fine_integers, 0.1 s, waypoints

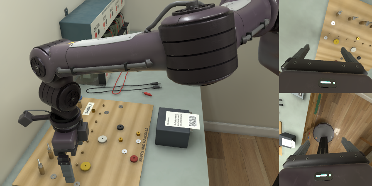R 299 -68 322, 0 0 -100, 0 -100 0, 110. L 79 657 125, 0 0 -100, 96 -27 0, 110. Base. Camera -377 631 635, 78 -25 -58, -30 -95 1
29926,-6753,32201,31392,1,-35,11000,7858,65745,12522,25038,18896,20,11000,0,0,0

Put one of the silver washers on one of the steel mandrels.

30020,-6703,32250,31406,-1,-11,11000,7915,65664,9161,25058,18953,133,11000,15,-27,-9
